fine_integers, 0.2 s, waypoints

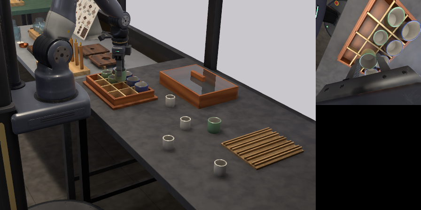R 365 72 113, 1 0 -100, 60 80 0, 48. Base. Camera -392 -1458 790, 47 76 -44, 86 -52 3
36539,7169,11301,9925,29739,-19,4769,0,0,0

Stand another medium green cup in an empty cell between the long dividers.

36505,7339,10962,9936,29763,16,3890,1,3,0
